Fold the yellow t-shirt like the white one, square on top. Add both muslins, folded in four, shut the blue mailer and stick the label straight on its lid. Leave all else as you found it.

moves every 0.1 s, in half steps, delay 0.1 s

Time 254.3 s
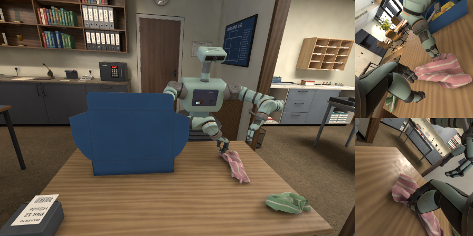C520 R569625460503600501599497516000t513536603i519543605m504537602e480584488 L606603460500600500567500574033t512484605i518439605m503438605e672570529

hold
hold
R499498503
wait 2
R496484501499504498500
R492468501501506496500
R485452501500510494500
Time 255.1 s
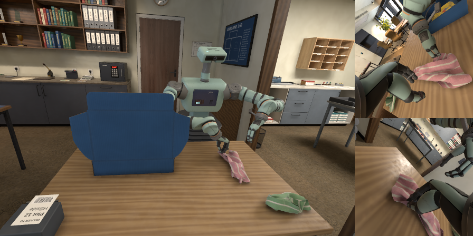C520 R569624460504600501599496515000t513536603i519543605m504537602e480584488 L606603460500600500567500574033t512484605i518439605m503438605e672570529

R484440501500514494500
R485434501499514492500
R487434500501514491500
R490436501501512491500
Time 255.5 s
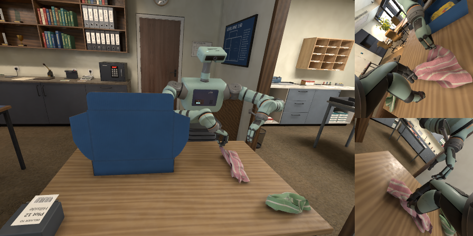C520 R566612460509600500599491506000t513536603i519543605m504537602e474579488 L606603460500600500567500574033t512484605i518439605m503438605e672570529

R492434503499512492500
R494432502499512492500
R494434502499512490500
R492434503497510491500
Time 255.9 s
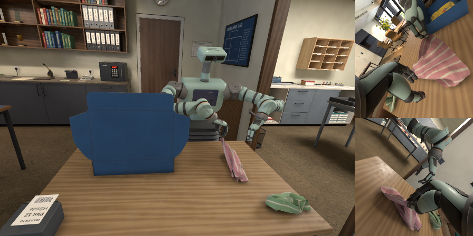C520 R564598460515599499599485497000t513536603i519543605m504537602e469573488 L606603460500600500567500574033t512484605i518439605m503438605e672570529

R492434503497510492500
R495434504499512492500
R495434504499512490500
R495434504499510490500
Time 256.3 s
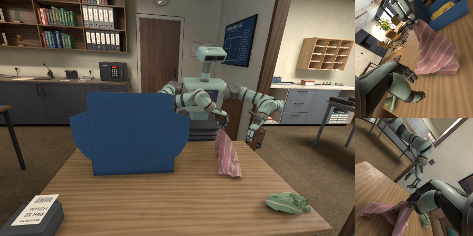C520 R564584460521598496597478488000t513536603i519543605m504537602e466566488 L606603460500600500567500574033t512484605i518439605m503438605e672570529

R495434504499510490500
R496434506499512490500
R496432506497512491500
R496434506497512492500
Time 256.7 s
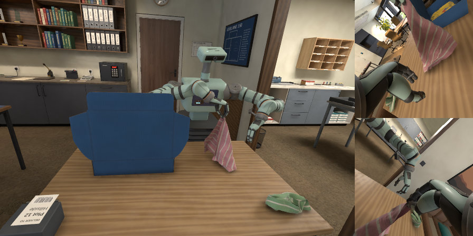C520 R563570460528596493594471481000t513536603i519543605m504537602e463560488 L606603460500600500567500574033t512484605i518439605m503438605e672570529

R496434506499512492500
R496434506499510490500
R497434505499510490500
R497434505499512490500
